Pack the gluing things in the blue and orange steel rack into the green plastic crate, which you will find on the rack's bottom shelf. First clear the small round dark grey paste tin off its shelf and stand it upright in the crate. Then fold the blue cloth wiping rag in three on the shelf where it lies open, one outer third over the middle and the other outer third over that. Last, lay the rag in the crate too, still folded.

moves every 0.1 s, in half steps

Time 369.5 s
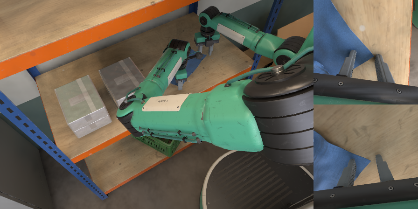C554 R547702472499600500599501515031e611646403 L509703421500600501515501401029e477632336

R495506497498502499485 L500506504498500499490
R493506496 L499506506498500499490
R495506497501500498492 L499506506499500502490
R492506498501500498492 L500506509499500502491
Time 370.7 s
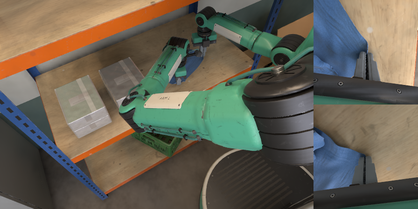C554 R544701471500600499599500515002e608644404 L509703424500600500514500401002e479631338

R522486469 L502486480500502500500
R526486457 L504484472500506500500
R525490450500502500500 L504488468500510500500
R524498447 L502494467500512500500
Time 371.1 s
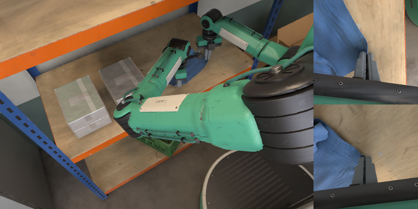C554 R549700462500600500599500514002e614651397 L509701419500600500509500400002e476631334

R522498446500502500500 L499496468500512500500
R518498446 L497496469500510500500
R515498447 L497496469500510500500
R512500452500502500500 L496498473500510500500
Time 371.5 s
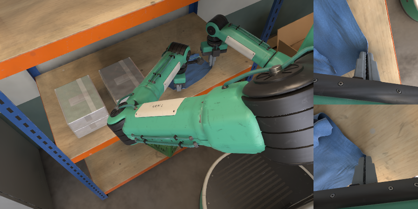C554 R552700450500600500599500514002e619657387 L509700412500600500501500400002e472630329

R508500461 L498498478500508500500
R505500478 L500498488
hold
R503498499
hold
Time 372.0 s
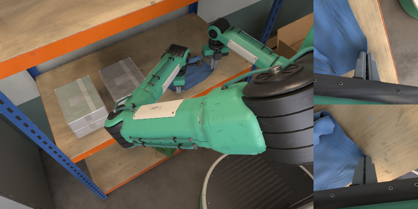C554 R553700446500600500599500513002e620659383 L508700410500600500499500400002e471630327

hold
R499498502e506498515
R494494503502500501500e520494534
R494492503e537490554
